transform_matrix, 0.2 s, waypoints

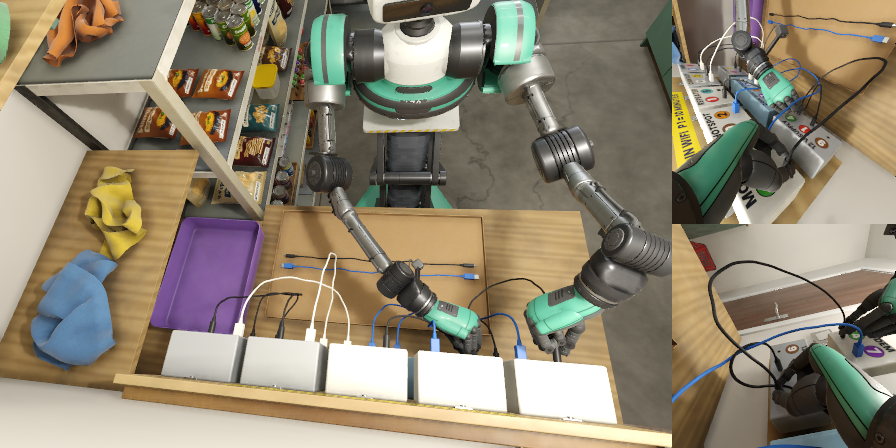R 691 121 209, 67 30 -68, -1 92 39, 0, tips 16 35 125, 17 56 126, 6 45 63, -10 43 56, -22 42 51. L 692 230 367, 64 26 -72, 7 92 39, 0, tips 17 -37 124, 17 -58 125, 7 -45 63, -10 -43 56, -22 -42 51. Base. Camera 770 -41 1034, -40 -16 -90, -9 99 -14
right matrix: -0.740 -0.007 0.673 0.691 0.260 0.919 0.296 0.121 -0.620 0.394 -0.678 0.209; gripper: 0.000; thumb: 0.016 0.035 0.125; index: 0.017 0.056 0.126; middle: 0.006 0.045 0.063; ring: -0.010 0.043 0.056; little: -0.022 0.042 0.051
left matrix: -0.763 0.071 0.643 0.692 0.304 0.917 0.258 0.230 -0.571 0.392 -0.721 0.367; gripper: 0.000; thumb: 0.017 -0.037 0.124; index: 0.017 -0.058 0.125; middle: 0.007 -0.045 0.063; ring: -0.010 -0.043 0.056; little: -0.022 -0.042 0.051
base: 0.000 0.000 0.000

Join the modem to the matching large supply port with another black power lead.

right matrix: -0.733 0.003 0.680 0.694 0.275 0.916 0.292 0.120 -0.622 0.401 -0.672 0.208; thumb: 0.017 0.053 0.119; index: 0.019 0.039 0.119; little: -0.022 0.042 0.052
left matrix: -0.759 0.060 0.649 0.695 0.299 0.917 0.265 0.230 -0.578 0.395 -0.714 0.365; thumb: 0.016 -0.052 0.119; index: 0.019 -0.042 0.119; little: -0.022 -0.041 0.052
